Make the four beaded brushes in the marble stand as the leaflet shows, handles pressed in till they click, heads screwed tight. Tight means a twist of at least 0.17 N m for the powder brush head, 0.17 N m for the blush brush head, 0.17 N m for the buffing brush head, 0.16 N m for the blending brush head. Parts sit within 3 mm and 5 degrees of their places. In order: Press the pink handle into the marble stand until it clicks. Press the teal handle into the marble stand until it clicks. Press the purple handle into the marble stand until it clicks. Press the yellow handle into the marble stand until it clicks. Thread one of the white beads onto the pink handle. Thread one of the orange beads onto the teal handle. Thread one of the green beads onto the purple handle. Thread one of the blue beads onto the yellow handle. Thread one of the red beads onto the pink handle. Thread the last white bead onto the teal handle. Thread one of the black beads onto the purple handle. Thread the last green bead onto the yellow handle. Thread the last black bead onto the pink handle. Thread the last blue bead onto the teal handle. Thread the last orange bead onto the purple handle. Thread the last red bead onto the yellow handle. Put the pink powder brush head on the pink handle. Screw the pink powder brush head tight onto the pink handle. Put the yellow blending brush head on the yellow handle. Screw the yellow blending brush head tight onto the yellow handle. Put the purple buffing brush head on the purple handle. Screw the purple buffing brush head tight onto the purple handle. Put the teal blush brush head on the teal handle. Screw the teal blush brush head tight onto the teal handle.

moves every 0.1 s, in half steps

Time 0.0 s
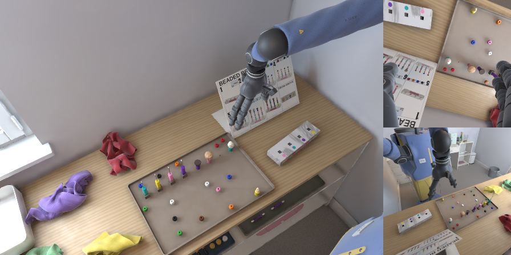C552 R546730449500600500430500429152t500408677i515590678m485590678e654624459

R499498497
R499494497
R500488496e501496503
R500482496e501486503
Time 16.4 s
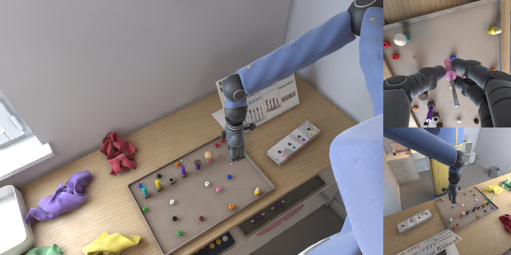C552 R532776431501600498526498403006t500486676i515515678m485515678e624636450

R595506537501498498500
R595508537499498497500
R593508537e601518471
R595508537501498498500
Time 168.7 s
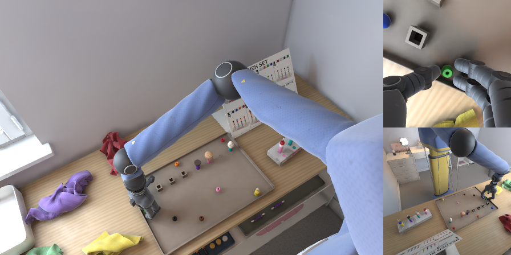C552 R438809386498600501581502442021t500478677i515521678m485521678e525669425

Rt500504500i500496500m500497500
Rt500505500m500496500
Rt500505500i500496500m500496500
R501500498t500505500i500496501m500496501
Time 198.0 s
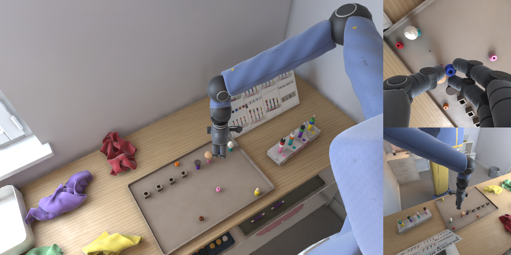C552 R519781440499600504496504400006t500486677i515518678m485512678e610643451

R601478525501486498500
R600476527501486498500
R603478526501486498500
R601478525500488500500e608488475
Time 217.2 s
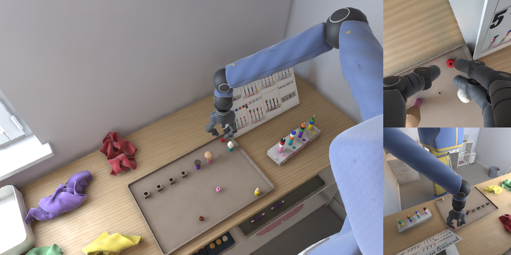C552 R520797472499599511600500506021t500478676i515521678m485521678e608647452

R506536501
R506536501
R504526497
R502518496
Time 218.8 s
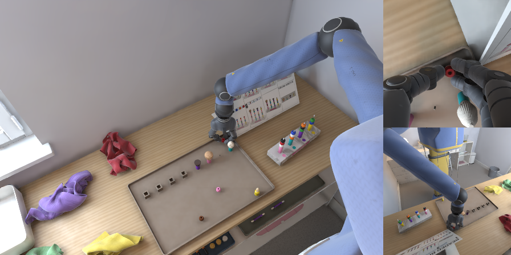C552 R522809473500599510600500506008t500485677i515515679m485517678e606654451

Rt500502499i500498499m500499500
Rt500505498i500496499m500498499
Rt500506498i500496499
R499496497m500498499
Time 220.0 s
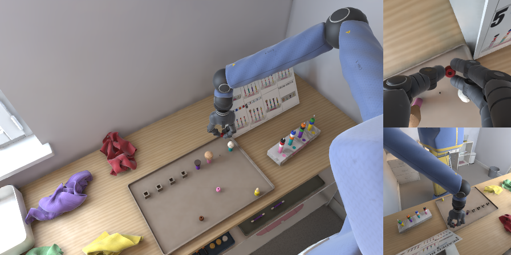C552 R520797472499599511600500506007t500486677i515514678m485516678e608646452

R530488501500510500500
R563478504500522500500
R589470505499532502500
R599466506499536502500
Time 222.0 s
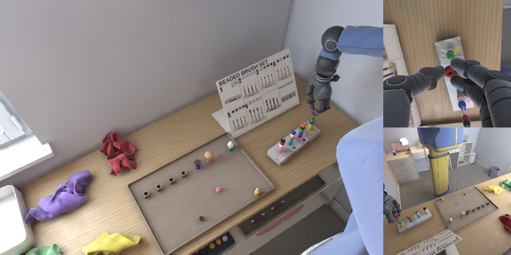C552 R622767482506600503534501406007t500486677i515514678m485516678e694642417

R521506502
R504500500501502498500
hold
hold
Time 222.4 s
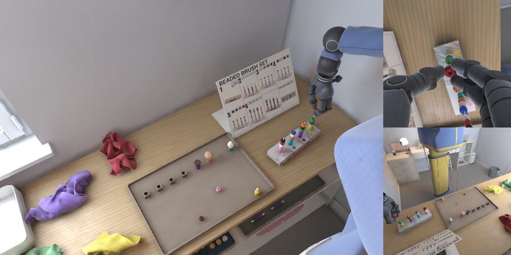C552 R623768482507600503531500405007t500486677i515514678m485516678e695642416

hold
hold
hold
R497496496
hold
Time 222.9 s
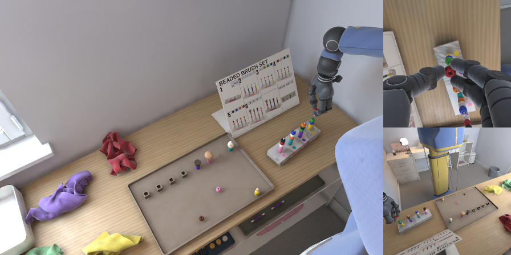C552 R623768482507600503531500405007t500486677i515514678m485516678e695642416

hold
hold
R502514496
R502532496
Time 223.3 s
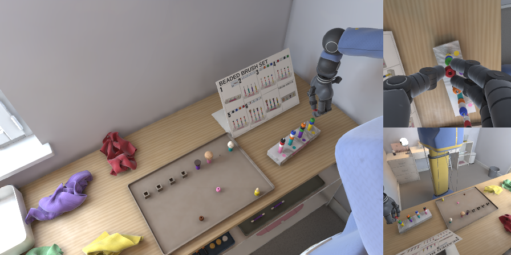C552 R624771482507600503531500405007t500486677i515514678m485516678e695642417

R501530498
R499520497
R500518496
R500522496e490498511
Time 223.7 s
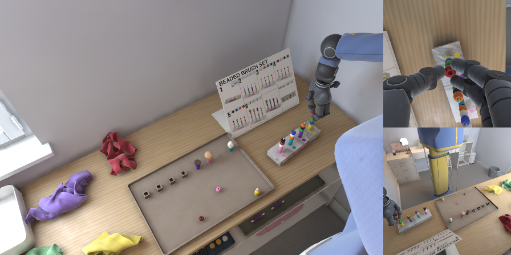C552 R624777482508600503531500405007t500486677i515514678m485516678e693643418

R500524496
R497522496
R500514496
hold
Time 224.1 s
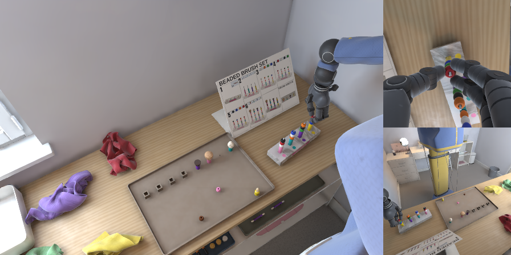C552 R624781482508600503531500405007t500486676i515514678m485516677e691643420

hold
Rt500503499i500498500
Rt500501500i500499500m500499500
Rt500499500i500501500m500501500
Rt500498500i500502500m500502500
Rt500497500i500504500m500504500
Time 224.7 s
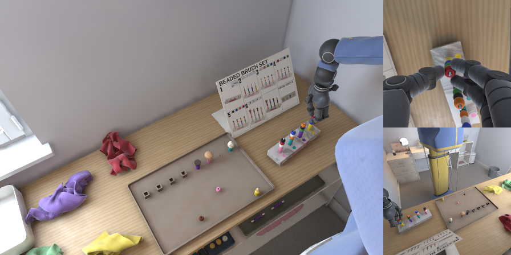C552 R624781482507600503531500405009t500484677i515515678m485517677e691643420

Rt500496500i500505500m500505500
Rt500493500i500507500m500505500
Ri500504500m500502501
hold
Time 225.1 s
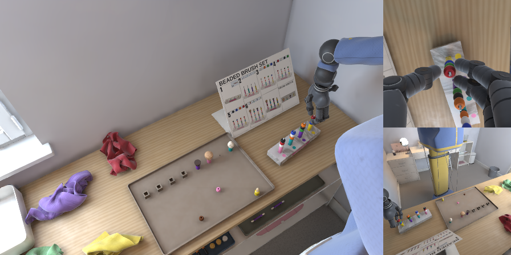C552 R624781482507600503531500405021t500478677i515521678m485522678e691643420

Rt500499500
R499492497m500499500
R499466497
R495442496t500496500i500504500m500503500
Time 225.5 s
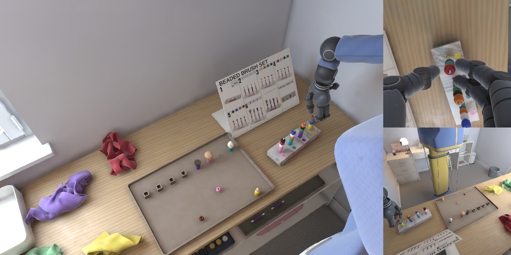C552 R623777482507600503531501405023t500477677i515522678m485522678e692642419

R469446487500492500500t500489500i500511500m500511500
R438466477499482502500
R412486471497476501500
R402500468498474499500e441490547
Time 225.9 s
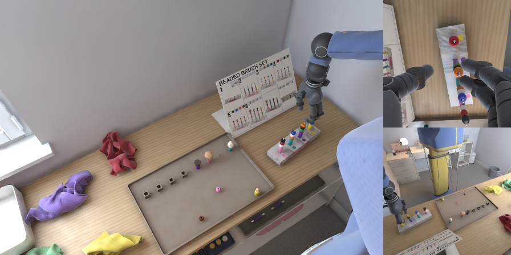C552 R609771478506600503544500410043t500466677i515532678m485532678e689641421

R397508465497472501500e435490551
R397508465499472502500e435494546
R400506463499470502500e432496540
R399506464498470504500
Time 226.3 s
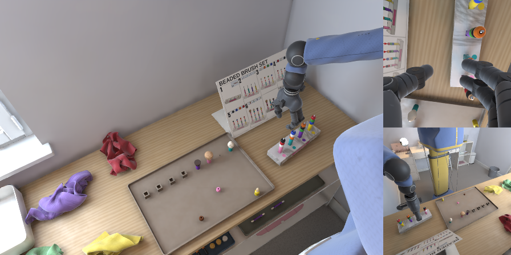C552 R587774471505600504563500422044t500466677i515532678m485533678e674639432

R401506465496472503500
R399508464497472501500
R399508464499472502500e420500537
R401508465499472502500e416498535
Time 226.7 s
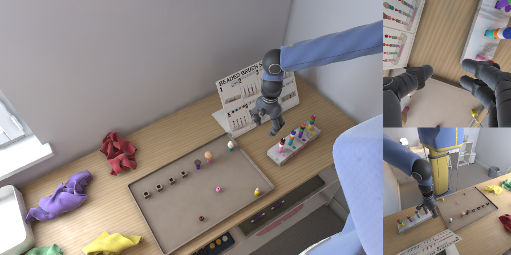C552 R565776464504600503578499437044t500466677i515532678m485533678e657639440

R400506467498472504500e418502531
R399506464498472504500e413504529
R399506464499472502500
R399506464499472502500
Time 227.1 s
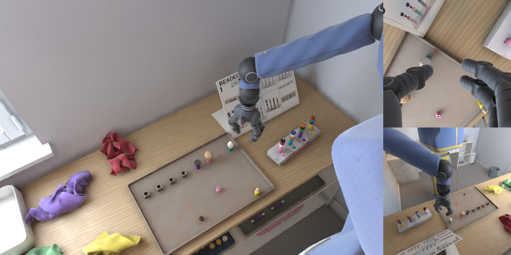C552 R542778457502600502590499456044t500466677i515532678m485533678e637639447

R400506467499472502500
R401508465499474502500
R399508464498472504500e404508515
R400508467498472504500
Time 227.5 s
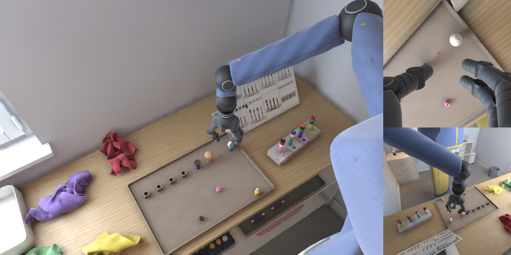C552 R520781450501600501597499476044t500466677i515532678m485533678e616640451

R405514467499472502500
R416522471499474502500
R448534479499484502500
R478540491
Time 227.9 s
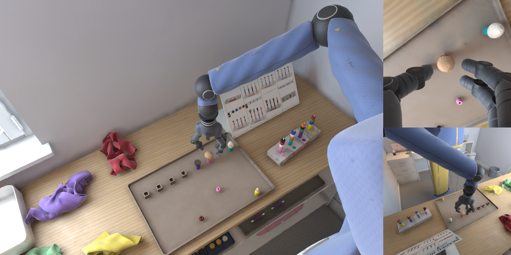C552 R505787445501600500600499491044t500466677i515532678m485533678e598644452

R495526496
hold
hold
hold
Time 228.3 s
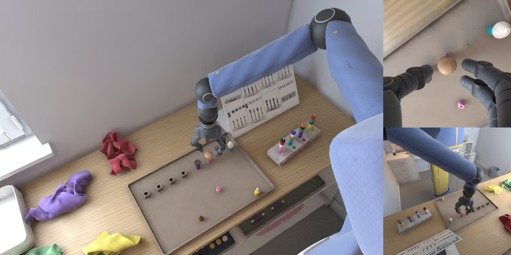C552 R505790445500600500600500490044t500466677i515532678m485533678e597646452

hold
R497528496e487518498
R497556496t500505500i500495500m500495500e481532498
R497564496t500506500m500494500e479538497
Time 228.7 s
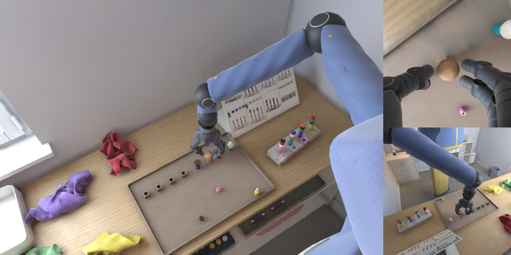C552 R504798445500600500600500490039t500468677i515530678m485530678e594649451

R499558497t500506500i500495500m500494500
R499546497t500506500i500495500m500494500
R500534496i500495500m500495500
R499514497t500504499i500497499m500497499
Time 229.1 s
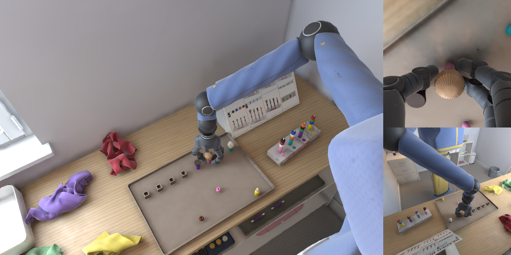C552 R504808445500600500600500490026t500475677i515524678m485523678e591656451

Rt500501500i500498500m500498500
R499498497
R499498497t500504500i500497500m500496500
Rt500505500i500495500m500495500
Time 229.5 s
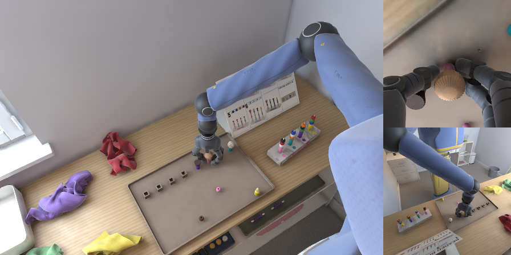C552 R504808445500600500600500490021t500478677i515522678m485521678e591657450

Rt500505500i500495500m500495500
Rt500505500i500495500m500495500
Rt500505500i500495500m500495500
Rt500505500i500495500m500495500
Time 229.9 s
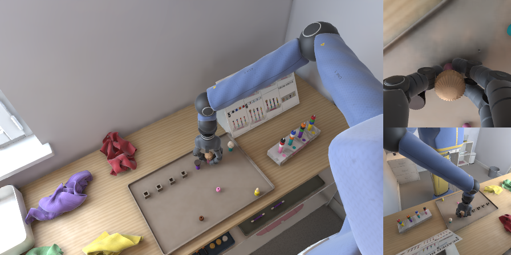C552 R504808445500600500600500490010t500483677i515516678m485515679e591657450

Rt500500499i500495500m500499500
Rt500503499i500498499m500498499
Rt500506497i500497498m500496498
Rt500508497i500497498m500495498
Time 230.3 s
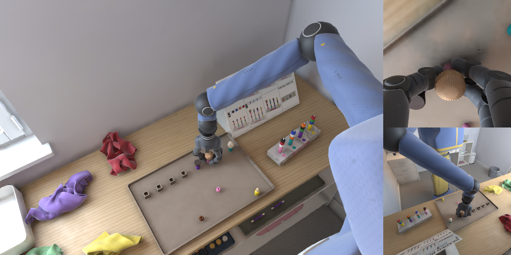C552 R504808445500600500600500490008t500484676i515516678m485514678e591657450

R499494497t500506498m500496499
R499482497i500496498m500496498
R501470498i500495498
R502460496
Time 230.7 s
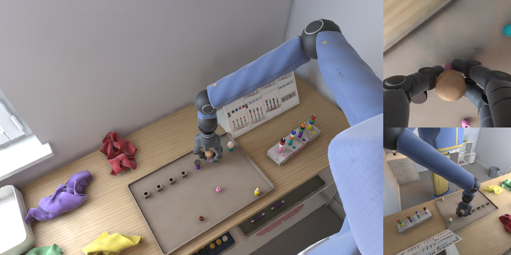C552 R504804445500600501600500490008t500484676i515516678m485514678e592655451

R500454496t500506498
R499454497
R501462498
R499478497m500495499
